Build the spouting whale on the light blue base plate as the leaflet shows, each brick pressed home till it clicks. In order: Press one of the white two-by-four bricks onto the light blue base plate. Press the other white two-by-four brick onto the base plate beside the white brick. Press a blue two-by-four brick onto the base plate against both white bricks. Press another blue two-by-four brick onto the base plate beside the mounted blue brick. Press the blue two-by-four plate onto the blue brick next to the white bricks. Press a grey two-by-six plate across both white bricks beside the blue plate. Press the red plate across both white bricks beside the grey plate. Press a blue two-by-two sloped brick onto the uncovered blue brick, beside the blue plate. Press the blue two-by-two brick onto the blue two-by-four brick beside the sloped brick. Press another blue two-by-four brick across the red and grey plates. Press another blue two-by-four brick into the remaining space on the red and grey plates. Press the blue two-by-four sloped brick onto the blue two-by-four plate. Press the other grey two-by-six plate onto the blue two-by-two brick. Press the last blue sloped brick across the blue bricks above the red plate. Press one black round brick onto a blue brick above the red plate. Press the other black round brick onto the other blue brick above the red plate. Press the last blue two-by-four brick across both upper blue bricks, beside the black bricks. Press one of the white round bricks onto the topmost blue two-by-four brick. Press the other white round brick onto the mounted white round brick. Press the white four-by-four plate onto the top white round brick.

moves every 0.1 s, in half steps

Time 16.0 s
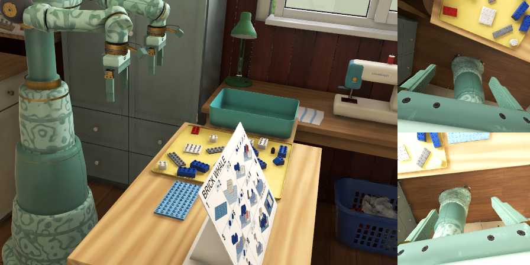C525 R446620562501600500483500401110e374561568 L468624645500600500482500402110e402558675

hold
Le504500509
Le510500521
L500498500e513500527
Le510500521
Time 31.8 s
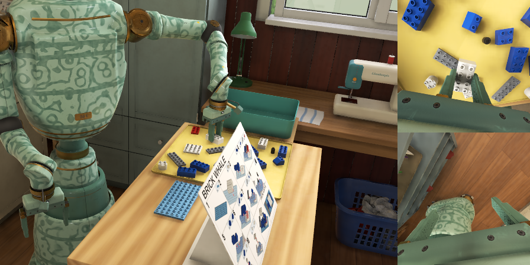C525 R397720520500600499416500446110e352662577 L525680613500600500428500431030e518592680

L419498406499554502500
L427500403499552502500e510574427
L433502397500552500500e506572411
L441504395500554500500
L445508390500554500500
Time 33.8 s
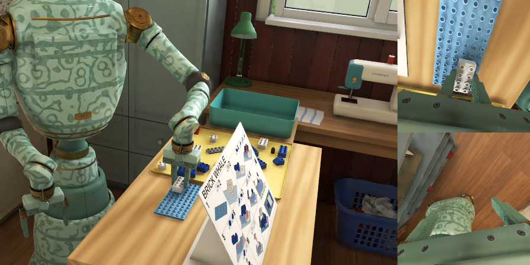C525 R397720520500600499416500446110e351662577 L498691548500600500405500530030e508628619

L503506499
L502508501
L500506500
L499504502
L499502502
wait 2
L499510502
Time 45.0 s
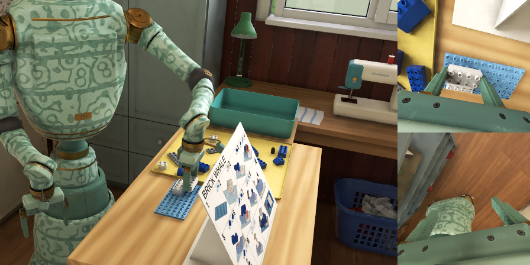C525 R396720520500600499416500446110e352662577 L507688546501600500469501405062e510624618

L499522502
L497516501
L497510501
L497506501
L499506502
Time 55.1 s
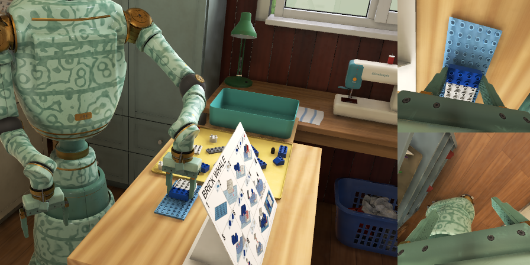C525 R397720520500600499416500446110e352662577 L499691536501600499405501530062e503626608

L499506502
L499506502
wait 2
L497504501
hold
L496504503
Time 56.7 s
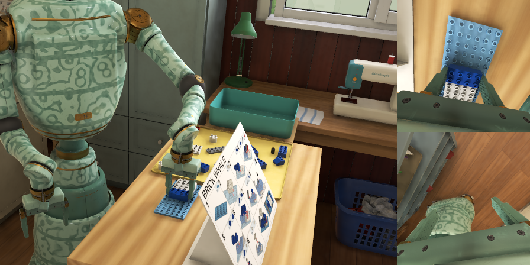C525 R396720520500600499416500446110e352662577 L498692536501600499405501530062e503627608

L499518502
L499526502
L499530502
L499528502
L499526502
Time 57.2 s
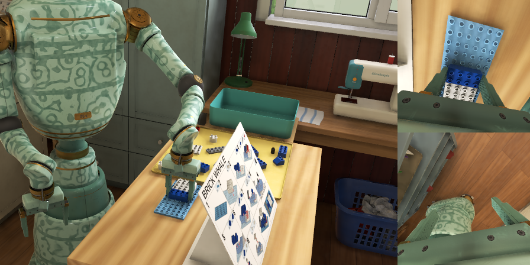C525 R396720520500600499416500445110e352662577 L498693536501600499405501530062e502627608

L499518502
L499510502
L499504502
L499498502
hold
hold
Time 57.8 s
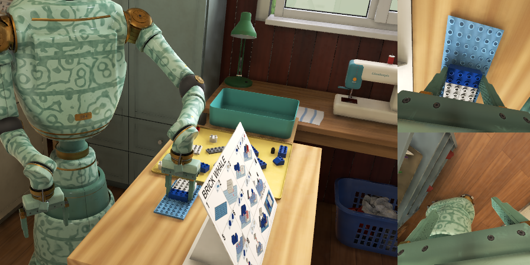C525 R396720520500600499416500446110e352663577 L498693536501600499405501530062e503627608

hold
hold
L500496500
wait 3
L500500500
L498502499500500500510
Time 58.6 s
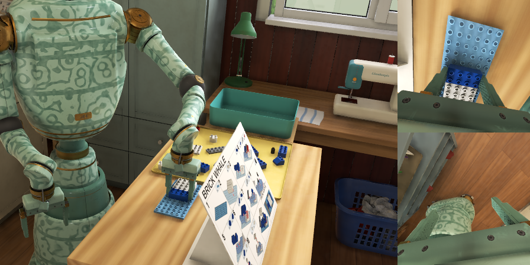C525 R397720520500600499416500446110e352662577 L498692536501600499405501530062e503627608

L497502501
hold
hold
L500498500
L500486500
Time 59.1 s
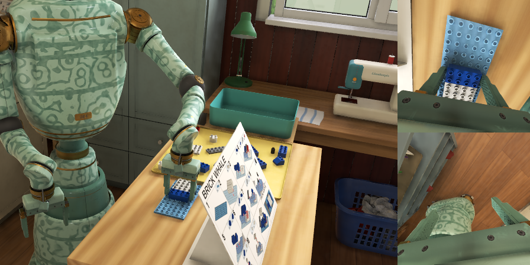C525 R397720520500600499416500446110e352662577 L498692536501600500405501530072e503627608

L501472503
L504460520
L509456545
L518460576500496500500
L526468600502492501473
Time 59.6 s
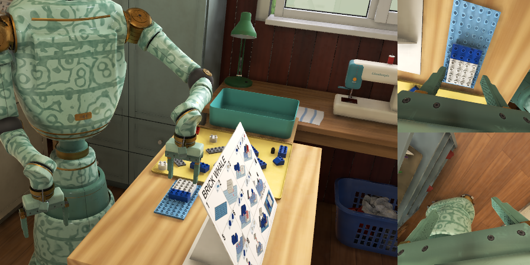C525 R396720520500600499416500446110e352662577 L500683545501600499404501529072e510624617

L531478612502488501500
L538484613502484501500
L546486610502480501500
L552488606502478501500
L559492605502478501500
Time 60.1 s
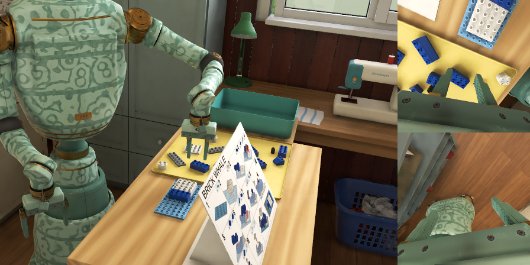C525 R397720520500600499416500446110e352662577 L513678577501600499401501512045e520616646

L564494601502478501500
L571496596502476501500
L578498590502476501500
L583500584500478500500
L586502579500478500500
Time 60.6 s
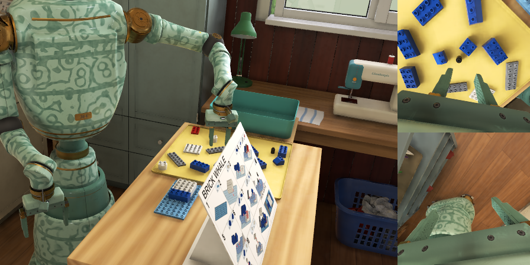C525 R397720520500600499416500446110e352662577 L531678599500600500400500492045e521603669

L590504574500478500500
L596506568500478500500
L598512560500480500500
L592518553500482500500
L578522541501486498500
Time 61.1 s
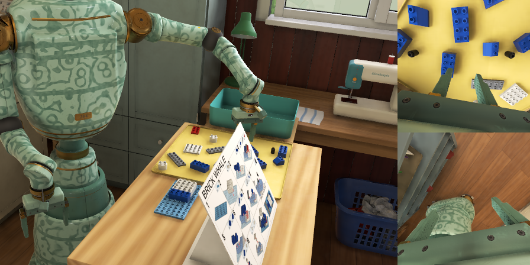C525 R397720520500600499416500446110e352662577 L558681619499600500404499472045e520598674

L558522527501490498500
L533520514501492498500
L515516505
L504510502
hold
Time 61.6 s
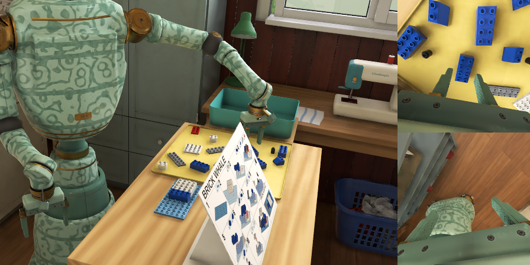C525 R397720520500600499416500446110e352662577 L565686622500600500405500467045e520602671

hold
hold
L499512497
L501524498500498500500
L501532498
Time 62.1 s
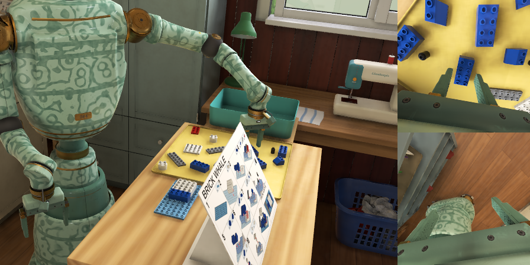C525 R397720520500600499416500446110e352662577 L565689621500600500406500467045e520604670

L500530500
L498522499
L500514500
L500506500
hold
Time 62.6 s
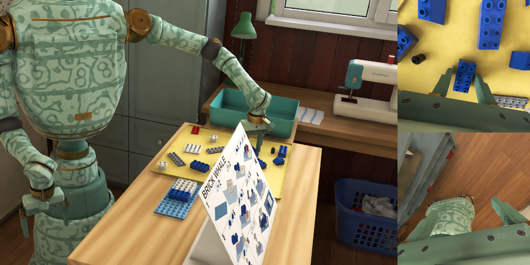C525 R397720520500600499416500446110e352662577 L565694621500600500406500467045e520607668

hold
L499498502500500500460
L499500502500500500460
L500500500500500500460
hold
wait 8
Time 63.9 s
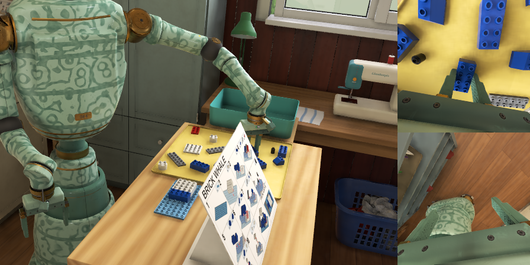C525 R397720520500600499416500446110e352662577 L565693621500600500406500467030e520607668

L498488499
L496472498
L484456496
L462448490
L428456480500504500500
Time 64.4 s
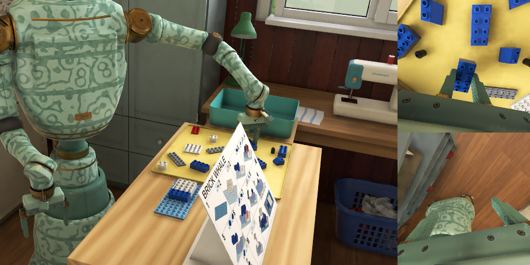C525 R397720520500600499416500446110e352662577 L561685620501600500406501467030e520601672

L398468467500508500500
L385478456499512502500
L385484449501514503500
L390488443501518503500
L393490436499520502500
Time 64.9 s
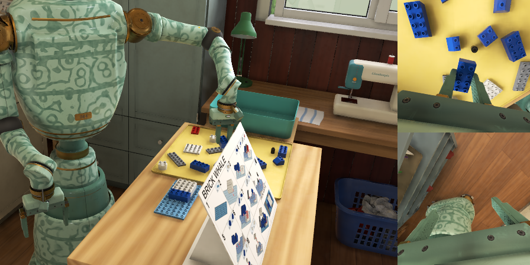C525 R397720520500600499416500446110e352662577 L533679608501600500402501478030e520599674

L398492427499520502500
L404494419502520501500
L413496410502520501500
L421496403499520502500
L433498397499520502500
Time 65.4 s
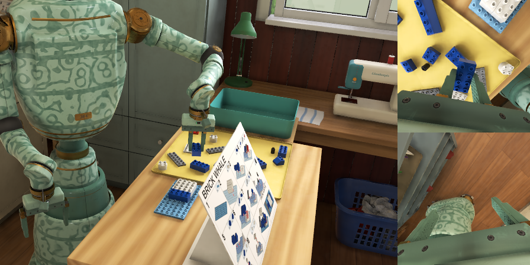C525 R397720520500600499416500446110e352662577 L508678585500600500400500496030e520614656

L442502393500520500500
L452502386498520499500
L461504382498520499500
L469506379498520499500
L478510379498520499500
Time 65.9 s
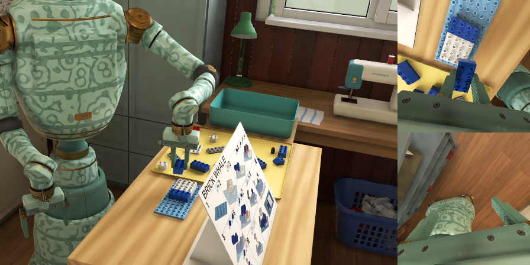C525 R397720520500600499416500446110e352662577 L497679557500600501401500514030e513623624

L487514382497518501500
L494518387497516501500
L498520405498512499500
L502522429498510499500
L504522460496506498500
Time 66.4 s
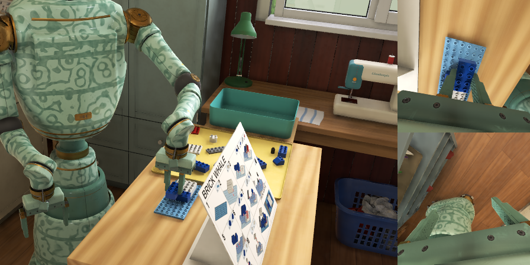C525 R396720520500600499416500446110e352662577 L494684526500600502404499529030e498623598

L504518482496502498500
L504512496
hold
hold
hold
hold
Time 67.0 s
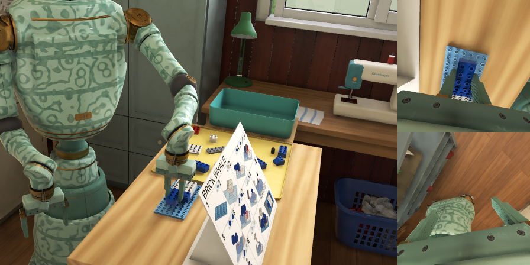C525 R397720520500600499416500446110e352662577 L495686524500600500405500530030e496623596

L501504503
L503510504
L503518504
L499520502
L499516502
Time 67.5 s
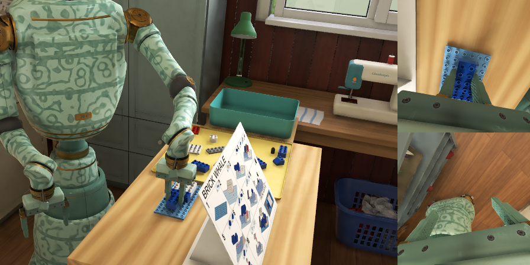C525 R397720520500600499416500446110e352662577 L495690524500600500405500530030e495625596

L501510503
L501508503
L501506503
L499504502
hold
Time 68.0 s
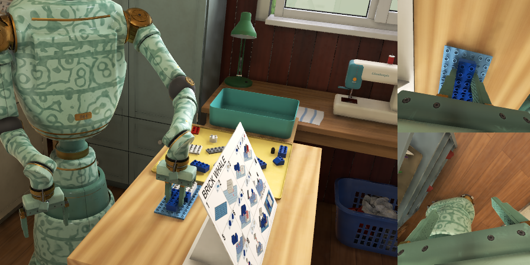C525 R396720520500600499416500446110e352662577 L495692525500600500405500530030e494625596

hold
L500508500
L500516500
L499524502
L499530502
hold
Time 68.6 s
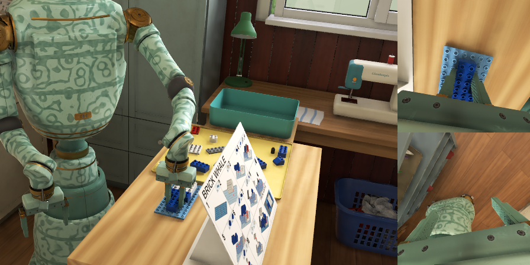C525 R396720520500600499416500445110e352662577 L495693525501600500405501530031e494625596

hold
L499516502
L499508502
L499502502
L499496502
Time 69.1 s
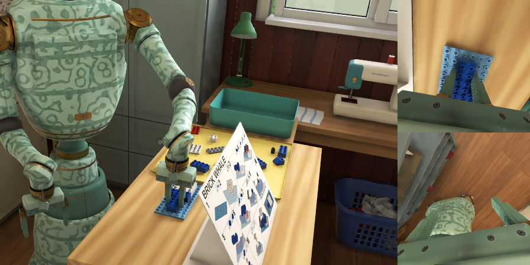C525 R396720520500600499416500446110e352663577 L495693525501600500405501530030e494626597

hold
L500496500
hold
hold
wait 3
L499496502
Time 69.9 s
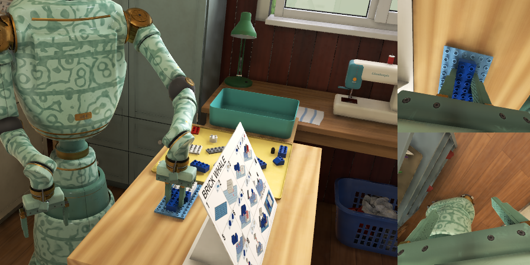C525 R397720520500600499416500446110e352662577 L495692525500600500405500530030e494626597

hold
hold
hold
L500502500
L500502500500500500510
hold
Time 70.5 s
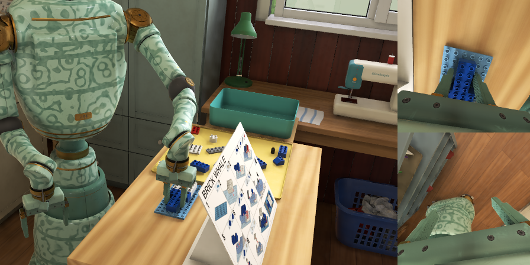C525 R397720520500600499416500446110e352662577 L495692525500600500405500530040e494626597

hold
L499486502
L498472504
L496462521
L493458546
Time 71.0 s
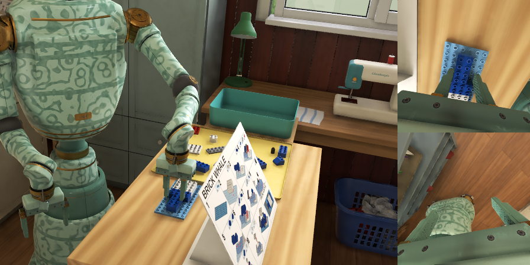C525 R396720520500600499416500446110e352662577 L494686528501600500405501530040e497625599

L492464579502494501500
L492472606502484501537
L494480620502476501500
L500484621502468501500
L512488620502462501500
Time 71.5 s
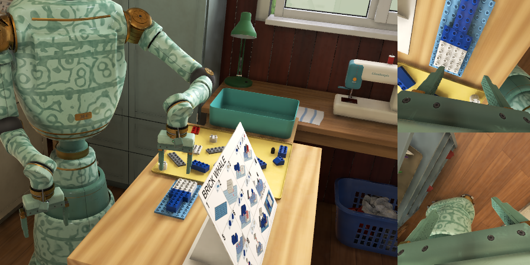C525 R397720520500600499416500446110e352662577 L493679556501600499401501510077e512625623

L523490619502458501500
L542490613502458501500
L561492602502456501500
L582496581502456501500
L600500559502456501500
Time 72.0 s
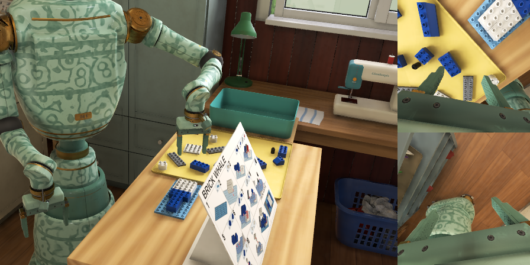C525 R396720520500600499416500446110e352662577 L509678582501600499404500470077e520615652

L614502532502458501500
L617504512502458501500
L617506494500458500500
L617508480501458498500
L613512471499460497500
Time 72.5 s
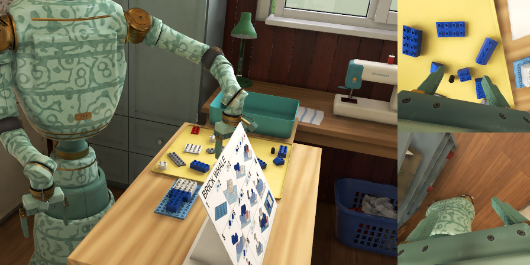C525 R397720520500600499416500446110e352662577 L541680582500600500423500436077e521612653

L604516467499464497500
L585520469499472497500
L564520474501480498500
L538518483501488498500
L518514491499494497500
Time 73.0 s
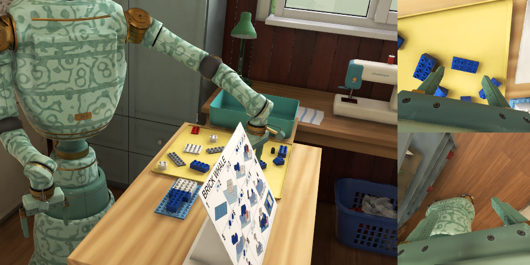C525 R397720520500600499416500446110e352662577 L559685577499600501438500421077e520616636

hold
L501502498
hold
hold
hold
hold
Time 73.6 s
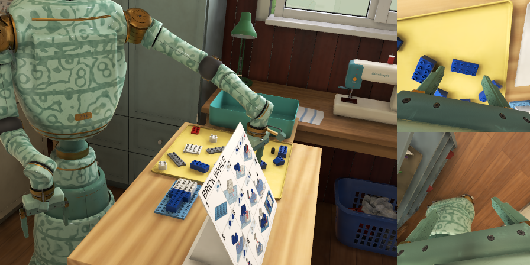C525 R397720520500600499416500446110e352662577 L559685576500600500438500421077e519616635

L501512498
L500524496
L499536497
L498540499
L499530502
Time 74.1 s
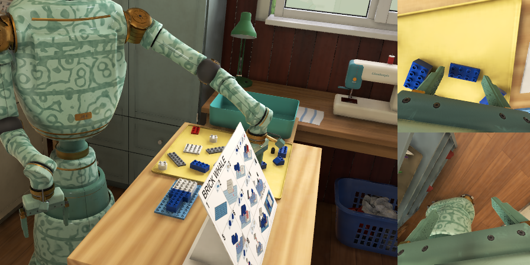C525 R397720520500600499416500446110e352662577 L559691576500600500438500421077e518619632

L500516500
hold
hold
hold
L499500502500500500460
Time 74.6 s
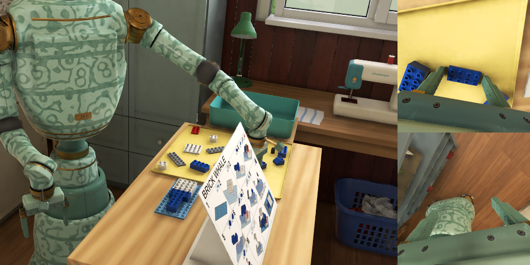C525 R397720520500600499416500446110e352662577 L559695575500600500438500421075e517620631

L499500502500500500460
L500498500500500500460
L498498499500500500490
L498500499500500500490
L499500502500500500490
hold
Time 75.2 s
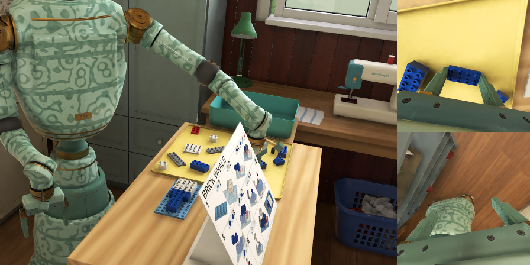C525 R396720520500600499416500446110e352662577 L559695575500600500438500421063e517620631

hold
hold
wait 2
L500486500
L497470501
L486454506
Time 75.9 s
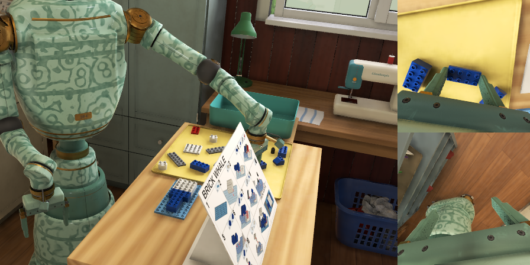C525 R397720520500600499416500446110e352662577 L559692575500600500438500421063e518619633

L467446513500502500500
L431454522500510500500
L399466528502520501500
L380478525501532503500
L375484514501542503500
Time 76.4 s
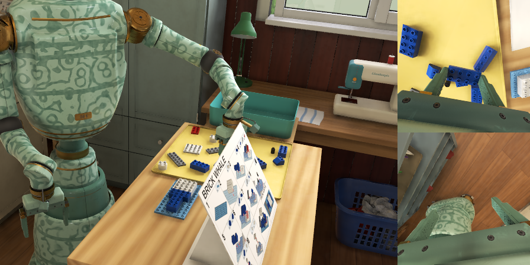C525 R396720520500600499416500446110e352662577 L536681581502600499425501434063e521614650

L376490494503552504500
L379492473503556504500
L390496447501558503500
L405500426500558500500
L424504406500558500500
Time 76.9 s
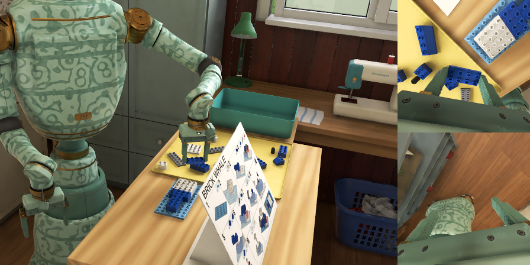C525 R397720520500600499416500446110e352662577 L507680568501600500402501480063e519619642

L442506393499558502500
L460510388499552502500
L471514392500548500500
L483518409498538499500
L491520428496528498500
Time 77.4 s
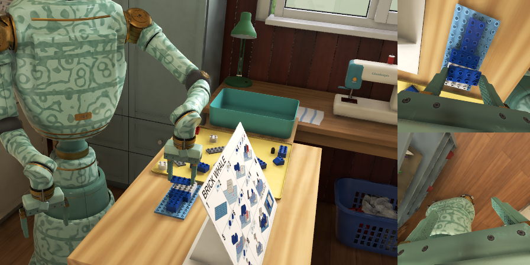C525 R396720520500600499416500446110e352662577 L499683540500600501403500524063e508625614

L496518458496518498500
L499514479498508499500
L501508494
L503502499500500500500
L502500501
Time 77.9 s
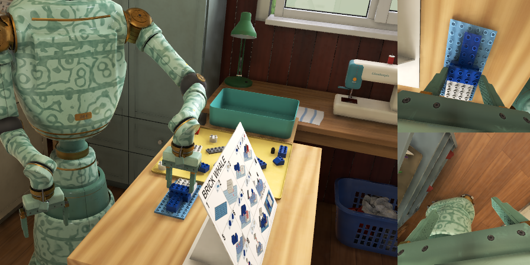C525 R397720520500600499416500446110e352662577 L499686536500600501405500530063e504626608

hold
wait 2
L499504502
L501510503
L501512503
L500508500
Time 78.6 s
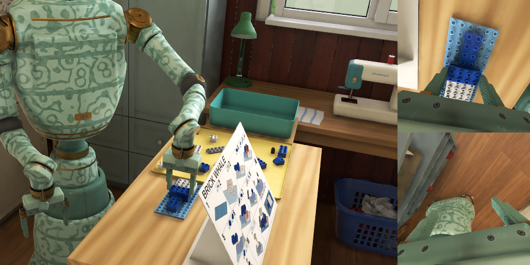C525 R397720520500600499416500446110e352662577 L499688536500600501405500530063e504626608

L500504500
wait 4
L499502502
hold
hold
L499510502
L499518502
L499524502
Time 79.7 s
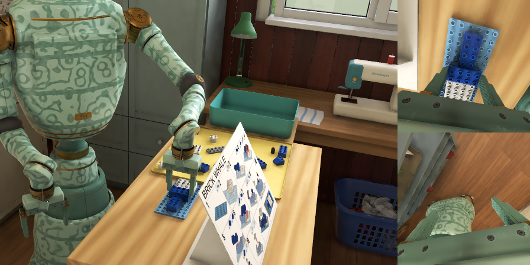C525 R396720520500600499416500446110e352662577 L499689536501600500405501530063e503627608

L499530502500500500500
L499528502
L501524503
L501516503
L501508503
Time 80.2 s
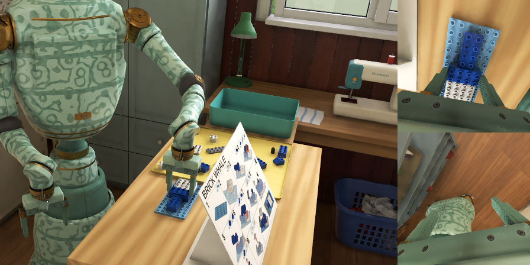C525 R396720520500600499416500445110e351662577 L499689536501600500405501530063e503627608

L499502502
L499498502
L499496502
hold
hold
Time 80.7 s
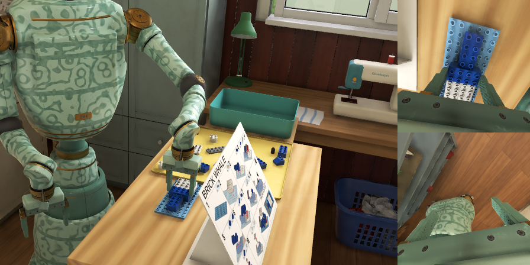C525 R397720520500600499416500446110e352663577 L499689536501600500405501530063e503627609

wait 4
L498496499
hold
L500498500
hold
hold
hold
L499500502
L499502502500500500510
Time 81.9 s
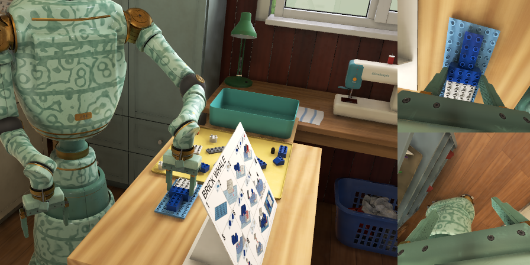C525 R397720520500600499416500446110e352662577 L499689536501600500405501530063e503627608

L500502500
hold
hold
L499498502
L499486502
